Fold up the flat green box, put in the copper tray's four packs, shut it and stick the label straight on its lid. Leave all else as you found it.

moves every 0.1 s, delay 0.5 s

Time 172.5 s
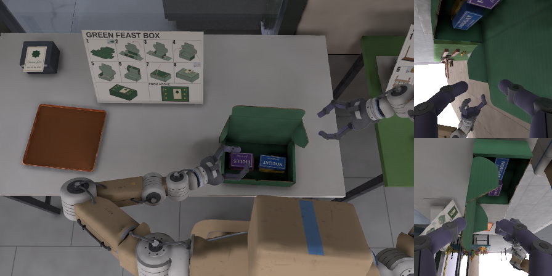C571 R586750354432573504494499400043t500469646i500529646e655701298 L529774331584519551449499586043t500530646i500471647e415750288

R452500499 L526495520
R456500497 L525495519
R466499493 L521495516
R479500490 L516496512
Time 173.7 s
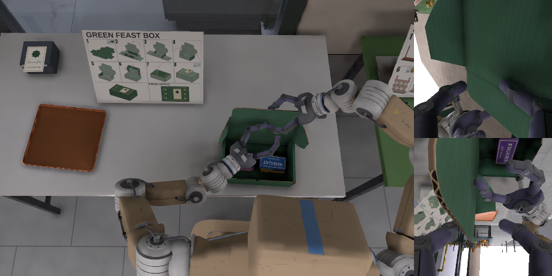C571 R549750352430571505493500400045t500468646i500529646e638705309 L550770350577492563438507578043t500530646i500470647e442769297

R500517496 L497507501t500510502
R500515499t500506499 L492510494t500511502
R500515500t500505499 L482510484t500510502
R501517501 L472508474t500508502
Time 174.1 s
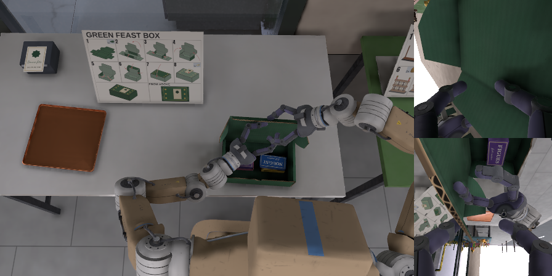C571 R549755346429571506493501400047t500466646i500529646e642708308 L550770353577491563438507578038t500524644i500470647e442768298

R501517503t500499501 L464506466t500501500e467495477
R501517504t500496501 L460504462t500496499e464491474
R502516506t500494502 L458504461500500500500t500495499
R502515506t500493502 L458503464500501501500
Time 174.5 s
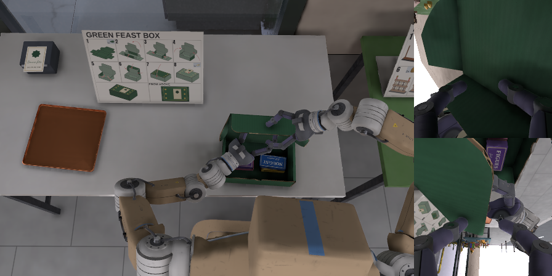C571 R548761345429570505493501400039t500474645i500529646e643711308 L547774351577492563437507578047t500534646i500470647e440769296

R501511504t500493502 L457498473500506507500t500498500
R501504500t500493501 L457492484500513514500
R501494493t500494501 L456486496499520522500
R501487484t500495501 L455483504499524528500
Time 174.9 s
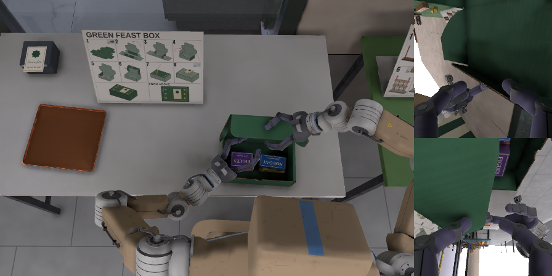C571 R548767347429571505494501400038t500475645i500529646e642714309 L531777336577493563437507578046t500533646i500470647e425766284

R502485474t500496501 L459485510499524528500
R505487467t500497500 L466488517501523526500
R509491462t500499500 L481491532505525523500
R513495461 L496493546508529519500
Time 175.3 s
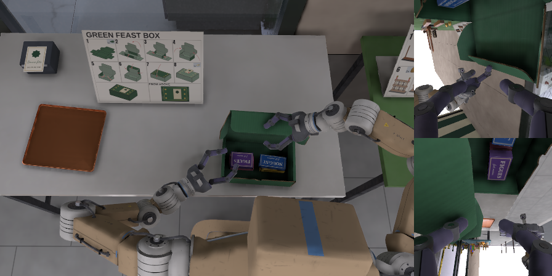C571 R548768347430571505493500400043t500470646i500529646e642715309 L513775329587509549451497587044t500531646i500470647e405743276

R522497470499499501500t500502499 L508496555510531516500e548485581
R532498481499499502500 L513496555511530514500e563471582
R545498489500499503500t500503499 L512495543509523512500e562468563
R556499492500500504500t500502500 L509494529507516509500e553472542
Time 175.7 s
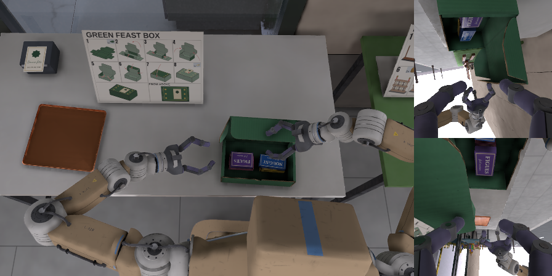C571 R550763334430571506493501400047t500466647i500529646e649714305 L499771336589541519487482597044t500531646i500470647e403727278

R561499493500500504500 L504496514504508505500
R558499496500499504500 L501497504502503502500
R548501504502497503500
R534504515505494502500
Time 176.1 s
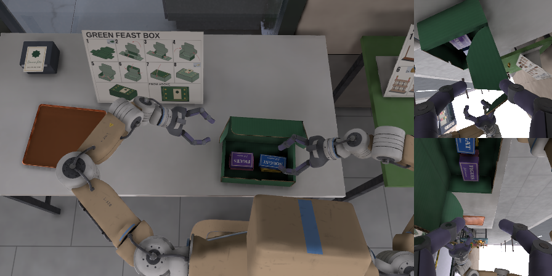C571 R563762326428569505493500400045t500468646i500529646e662715295 L502771357582557490531470590044t500531646i500470647e424718308

R518508531509489502500 L500499500
R506511545513485502500e479498535
R498513552515483501500e467496546
R496512553516483501500e461493549
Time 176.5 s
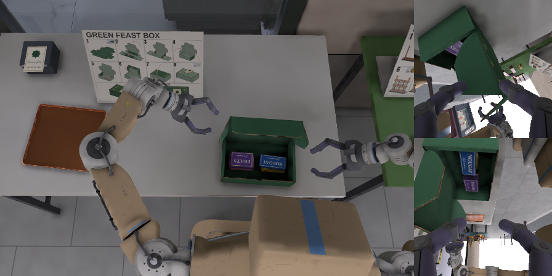C571 R587763324424565505494502400043t500469646i500529646e675717276 L503770360578560486539469586044t500531646i500470647e432714313

R496509541513487501500
R497505528510492500500
R498502513505496500500
hold
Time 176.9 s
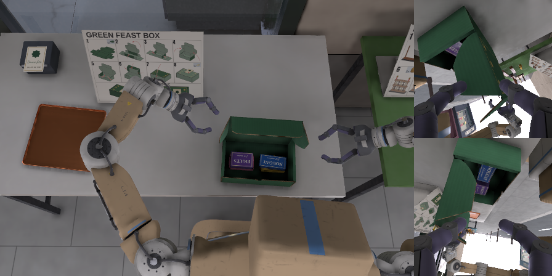C571 R592767342421562500514518403043t500469646i500529646e668717288 L503771361578561486539469587044t500531646i500470647e432714314

hold
hold
R492500502499500500500 L509499501499500500500
R483500506498500500500 L518500503498500501500
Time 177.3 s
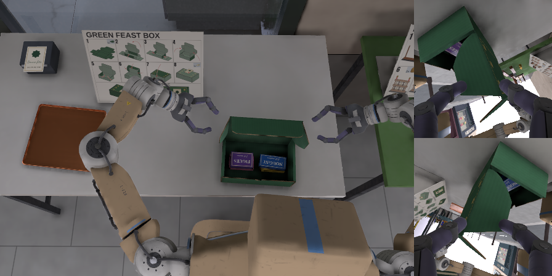C571 R591771355421561497527531409043t500469646i500529646e657715299 L503771361578561486539469586044t500531646i500470647e432714313

R476500508497500500500 L525500505497500501500
R474500507496500500500 L527500504496500500500
R476500502497500500500 L526500499497500500500
R480500495498500500500 L520500493498500500500
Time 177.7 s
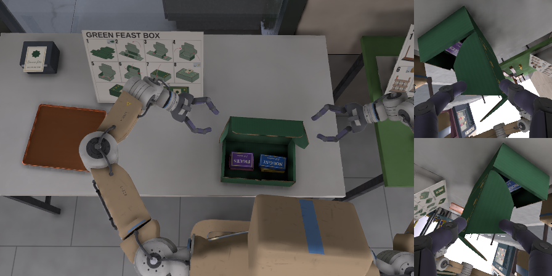C571 R590771355420561497527531409043t500469646i500529646e656715300 L504770361578560486539469587044t500531646i500470647e433714314

R487499487501500500500 L511499486501500500500
R493500482504500500500i500500501 L505500481504501499500
R496501480507500500500 L500501479507501499500i500501499
R498503479509499500500i500500501 L499502478509500499500
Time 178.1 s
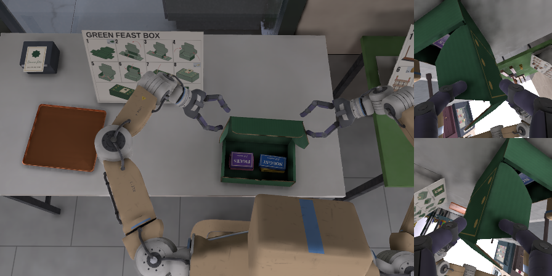C571 R580771359421560493528526407044t500469646i500530646e648716306 L515771363578560482540474588044t500531646i500470647e442715319

R499505478512499500500 L499505478512500498500
R499508476514499500500 L498508476514501498500
R498511474517499500500 L498512474516501498500
R498514473519499499500 L498514472518501498500
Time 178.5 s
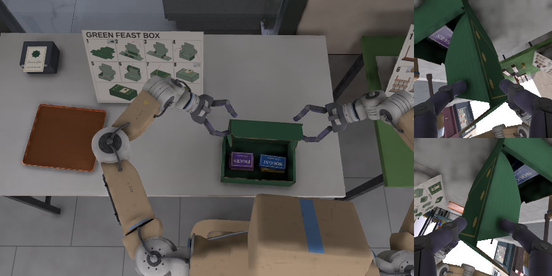C571 R576772353421561496528530409044t500469646i500530647e654719302 L518772357578561485541470586044t500531646i500470647e436718316

R498518473520500499500 L498518473520501498500t500498500
R498521474520500499500t500501500i500500499 L498521474521501498500i500500501
R498522477520499499500 L499523477520500498500
R499523480519499499500t500502500 L499523480519500499500t500498499
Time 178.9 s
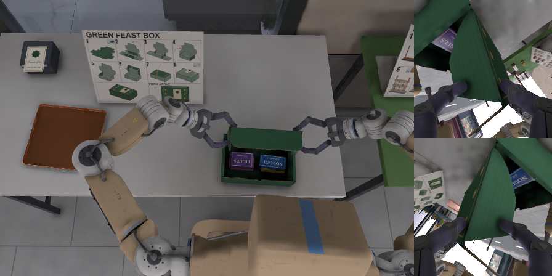C571 R575776344421561507530548417045t500469646i500530647e664723293 L517776348579561496540452578045t500532646i500470646e424723308

R500521484516500499500 L499521484516500499500t500498499
R500517488513500500500i500499500 L499517488513500499500
R500510494507500500500 L499510493507500499500
L500503497503500500500t500498500
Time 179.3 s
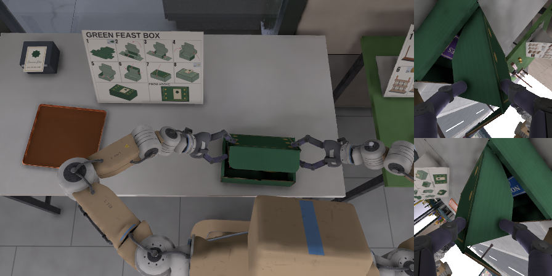C571 R574784334422558524531569435045t500469646i500530647e671730282 L517784338581557514539430560045t500531646i500470647e415730298

L500499500t500497500
R499499499500500500500
Rt500502499
Li500501499
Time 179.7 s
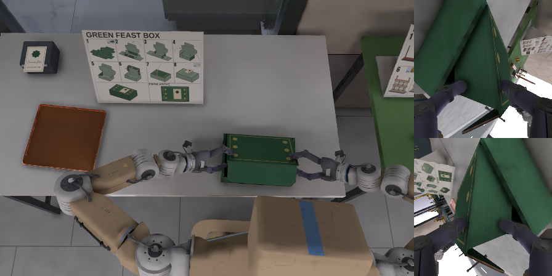C571 R574792329423553535532580449045t500469646i500531646e673736276 L516791333581553524539420546045t500531646i500470647e412736292

Ri500498500
R504497500t500488500i500512500 Li500502499
R511493501t500475500i500525500
R517488502499501500500i500528499
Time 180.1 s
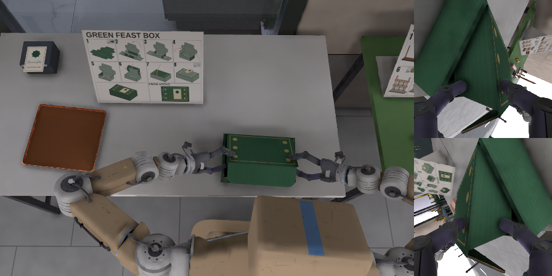C571 R574792329423553535532580449045t500469646i500531646e673736276 L516791333581553524539420546044t500530646i500469647e412736292

R520485502497503500500t500489500i500515499
R516484498492507501500i500502500
R507484491484514501500t500501500 Lt500499499
R499483486477520500500i500497500
R496482483473524500500i500498500 Li500501500
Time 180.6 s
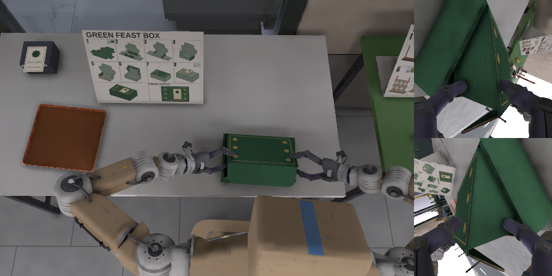C571 R577790330423553535532580449077t500452646i500546647e675734273 L516791333581553524539420546044t500530646i500470646e412736292

R496482482471525500500e493479520 Lt500498500
R496482482471525500500e489473526 Li500501501
R492484486474522499500e482475533
R484487489480518498500e475478540
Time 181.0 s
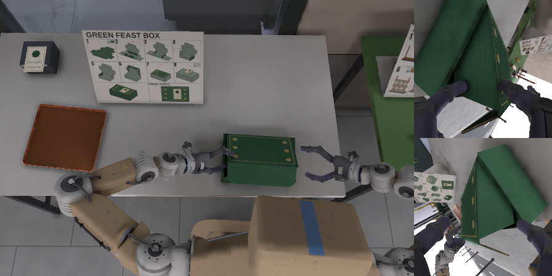C571 R583784328428559536522570432090t500447646i500554647e677728271 L516791333581553524539420546044t500531646i500470646e412736292

R472492494488512496500e462477549 Le501501501
R458496499494506493500
R448499503498503491500
R446500504500501491500
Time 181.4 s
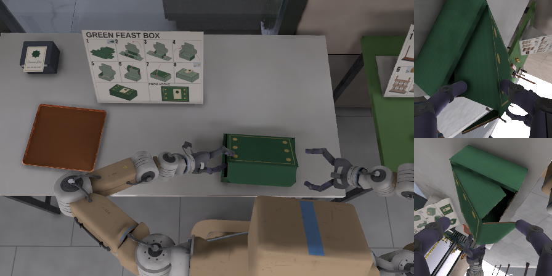C571 R581777321440573533492536407089t500447646i500552647e673719280 L516791333581553524539420546044t500531646i500470647e412735292

R455503503500500493500 Li500500499
R469510504498499495500
R483517506496498497500
R494521508495497499500
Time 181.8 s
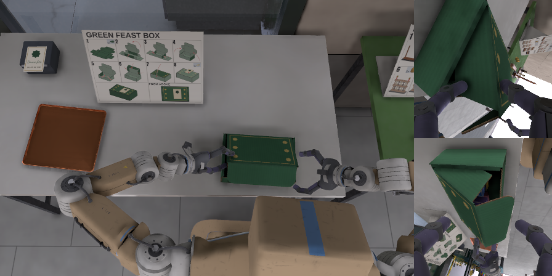C571 R568775320451582530480523405089t500447646i500552647e651709303 L516791333581553524539420546043t500531646i500471647e412735292

R500520509495497500500 L497496500
R501518507495498500500 L489492503t500497500
R500512505496499500500 L484487508501501501500
R500505501 L483484512502502505500t500499500
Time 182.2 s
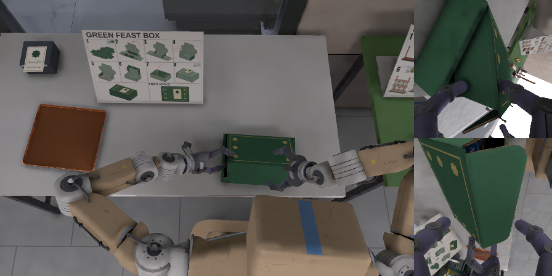C571 R551779322459587528483522404089t500447646i500552647e630708312 L516792333581553524539420546044t500531646i500470646e412735292

L492485516504505513500t500502500
L507487522508510523500e527474540
Ri500499500 L519489528511514531500e547465557
L523490530512516535500e564458561
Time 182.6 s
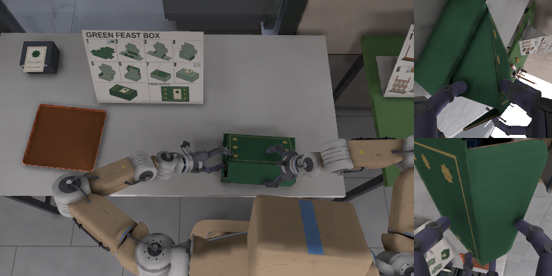C571 R550787326459589519486515402089t500447646i500552647e631715313 L513790334581553524539420546042t500529646i500470646e410733290

R501499499 L525497527511516535500e576459552
L529507522508515533500
L533517519506514531500
L536523517504514530500
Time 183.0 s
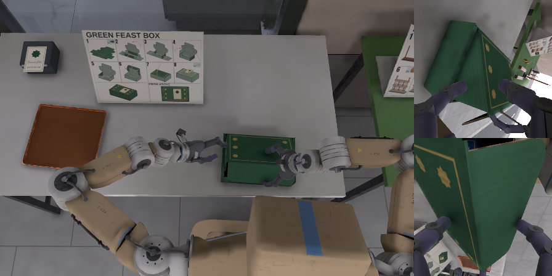C571 R550788326459589518486514402089t500447646i500552647e631715313 L512785343569569521561428533043t500530646i500470646e419722304

L530525512503512524500
L520522506503508515500
L509519502502504508500
L503517500
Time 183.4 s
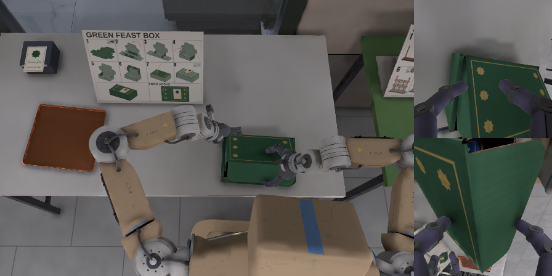C571 R550788326459589518486514402088t500447646i500552646e631715313 L522787354535592520593463508043t500530646i500470646e454709322

R499501501499499500500 L500511499
R499506505497498500500 L499506497i500499501
R499509510495497500500
R499509513494497500500e497504501 Li500497502
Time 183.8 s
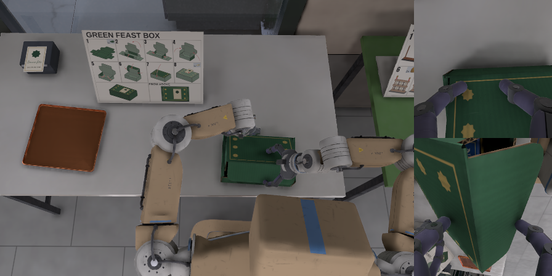C571 R551788326459589518486514402088t500447646i500552646e631715313 L532797359509598520599492492043t500530646i500470646e481710323

R499508514494497500500t500501500 Li500496503
R500506514496498500500i500496501
R500507510499500500500t500504501i500493501
R500509504502501500500t500506501i500487501 L500505496i500495503
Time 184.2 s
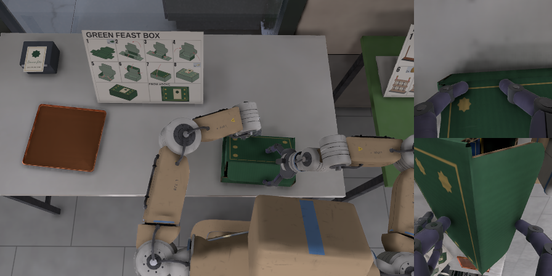C571 R550790328459590515488511401090t500447646i500553646e631717313 L532800360507597521599494492042t500530646i500472645e482712323

R500510499503502500500 L500506496
R500512496503502500500t500504500 L500506496i500494503
R500511493 L500506496
R500509489497499500500t500503500 L500507496i500493503
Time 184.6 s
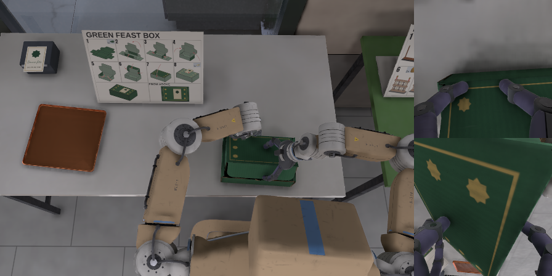C571 R550793334458591507492504400092t500447646i500556646e630718314 L532800360507597521599495492042t500530646i500472645e482711323

R499507485493498500500t500506500i500490500
R498505480493498500500t500507501i500493500 L500505496i500492503
R497503476494499500500t500507501i500496500
R497502475496499500500t500501500i500502500 L499504497i500492503
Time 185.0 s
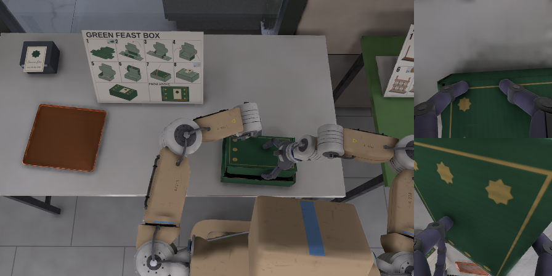C571 R550797333458590512490509401084t500450646i500551647e630721313 L532800359507597521600495492042t500530646i500472646e482712323

R497501475t500495500i500508500
R498502476
R498503479t500497500
R498505485i500502499 Li500492502
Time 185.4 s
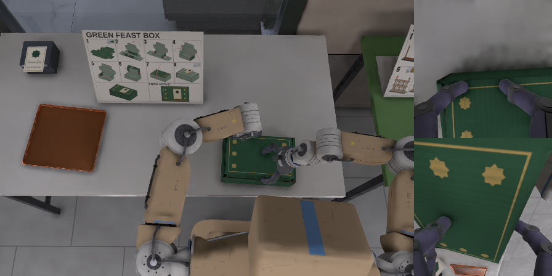C571 R550800327458590506493503400076t500451646i500544647e630723313 L532800359507598521600495492043t500530646i500471646e482712323

R498504491
R499502496t500502500
R499500498t500503500 Li500491502
Rt500504500
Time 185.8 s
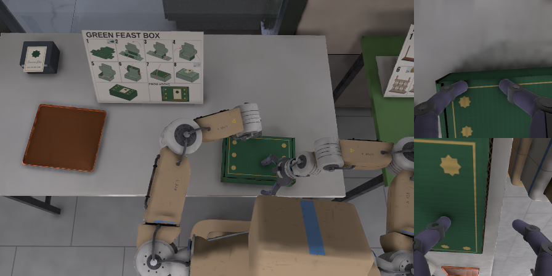C571 R549801317458591504493501400088t500446646i500551647e630725313 L532800359507598521599494492043t500530646i500471647e482712323

Rt500505500
R499495499t500514500i500488500 L498498498t500489500i500504500
R499487499 L498489498i500505500
R501475503500497499500t500509500i500488500 L491479500500497496500t500495500i500507499
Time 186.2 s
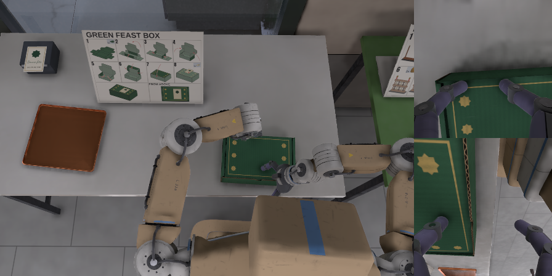C571 R549802315458590504493501400091t500444646i500552646e630726313 L532800359507598521599494492043t500530646i500471647e482712323

R505466508502491497500t500504500i500488500e500468501 L480473502502494492500t500497500i500507499
R509465516505483494500t500503500i500488500 L463478506504489486500i500506500
R515473524508474490500t500506500i500488500 L447489510505484480500t500497499i500504499
R517480528509467488500t500511500i500488500 L437498512505481476500t500493498i500509497
R519481531510464488500t500512500i500495500 L433500512506479474500t500501500i500501500
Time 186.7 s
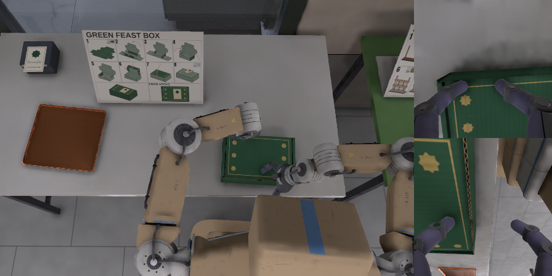C571 R549799315458591503494501400069t500457646i500542646e630722313 L532798359508598520599493492031t500521646i500474647e479709323

R520482530511463488500t500511500i500495500 L433500511506478473500t500502501
R521483528511463487500t500501500i500496499 L434500511507478473500
R522483529511463487500t500503499i500490498 L434500512507477473500
R522483529511463488500t500501500i500499500 L434500513507477473500
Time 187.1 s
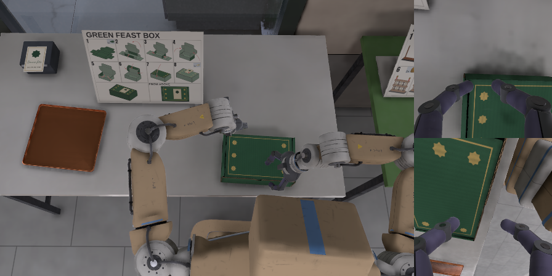C571 R554787323467594500523508403050t500462646i500529647e628707313 L515790363525592529595471509022t500519646i500480646e445712319

R523483530512463488500t500505499i500496499 L434500513507477473500
R522483530512464488500t500503501i500504501 L433501513508477473500
R519485526510470489500t500501500i500499500 L435501513508478474500e489510473
R515489518507479492500t500503499i500494498 L437501512507479476500
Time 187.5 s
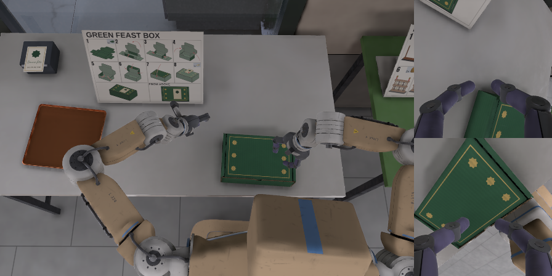C571 R563780336485599501571512431033t500472646i500522646e620696312 L488791369546574549570436532022t500519646i500481647e413724297

R509493510504487496500t500501501i500502501 L447500510506483480500
R504497503t500501501 L465500506505489486500
L481499504503493492500
L493498501
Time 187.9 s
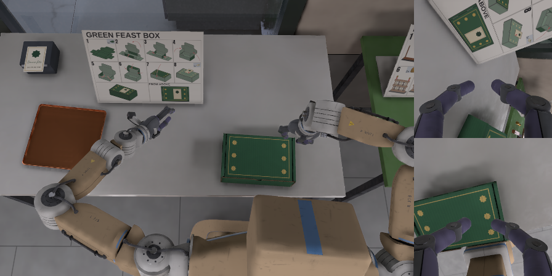C571 R572773349498599513597505478027t500476646i500520646e616688309 L460790375550550571527413541022t500520646i500481647e403729279

hold
hold
hold
hold
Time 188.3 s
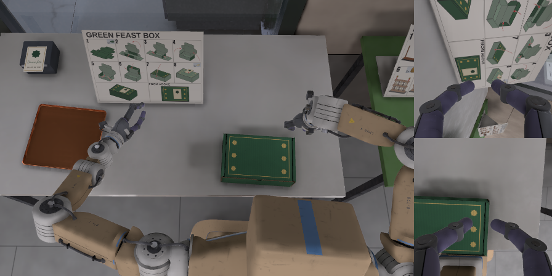C571 R575771354501598517600500494026t500478646i500520646e616686308 L440791380544532584496407537022t500519646i500481647e403733276

hold
R503499499 L503498500
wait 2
R501499498
hold
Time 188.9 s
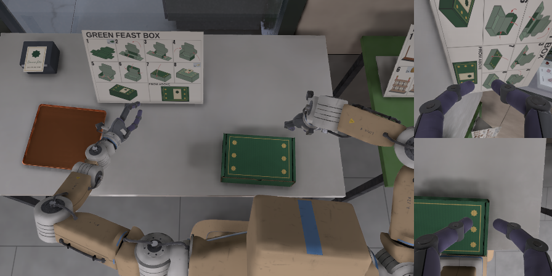C571 R575771353501598517600500493027t500478646i500521647e615686308 L439791380543531585494407537022t500519646i500481647e403733276

hold
B500503499
B500509498
B500517497
L499499499500500499500 B500524496
R499499499500500499500 B500531495
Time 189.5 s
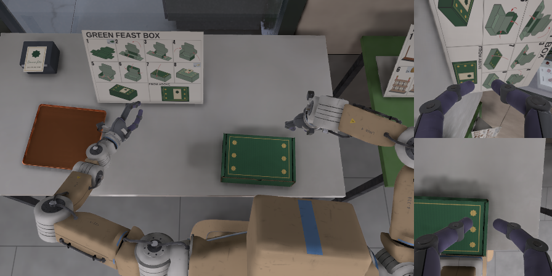C571 R576771353501598517600500493027t500478646i500521647e616686308 L439790380543531585494407537022t500519646i500481647e403733276

B500538494
B500543493
B500549492
B501553492
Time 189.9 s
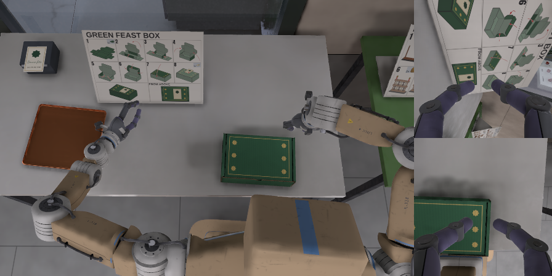C571 R572771353501598517600500493027t500478646i500521647e610686308 L435790381543531585494407537022t500519646i500481647e397733278

B501557491
B500561490
R501499498 B500566489
B501568489
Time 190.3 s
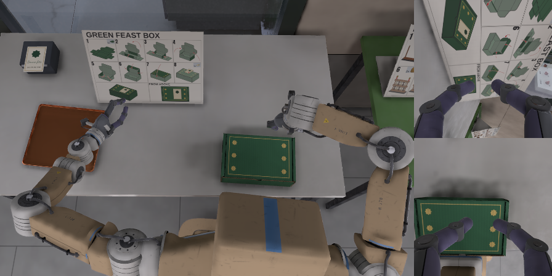C571 R557771354502598517600500491027t500478646i500521647e593686308 L421790384545531584494407537022t500519646i500481647e379733282

B501570489
B501570489
B501572488
B500570489
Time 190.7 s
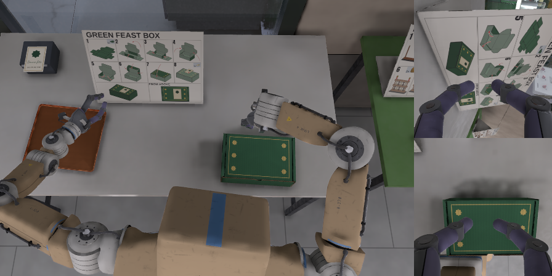C571 R535771355503599517599500488027t500478646i500521647e569686308 L400790389548531582495407537022t500519646i500481647e355733288

B500571489
B501569489
B501566489
B500564489
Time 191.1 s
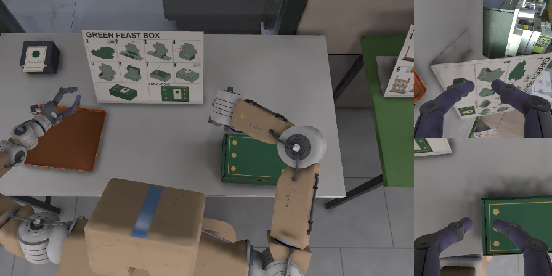C571 R509771358503598517599499484027t500478646i500521647e541686309 L375790396550531581496407537022t500519646i500481647e327733297

B500559490
B501556491
B501550492
B500545493
